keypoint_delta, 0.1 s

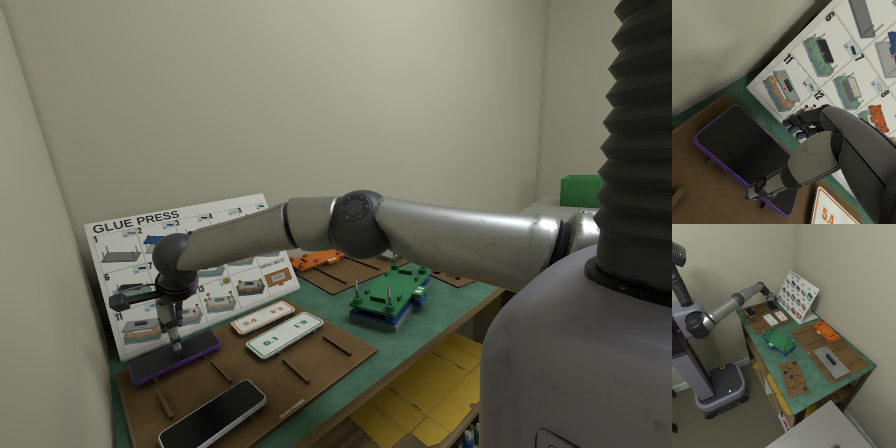R -341 308 500, -6 100 -6, -63 1 78, 81, tips 13 -7 104, 18 86 105, 4 86 105, -10 87 102. Base. Camera 366, -2 24 97, 100 10 0

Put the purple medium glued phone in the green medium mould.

R496500500500501500500500500t500500500i500500500m500500500r500501500 B500500500
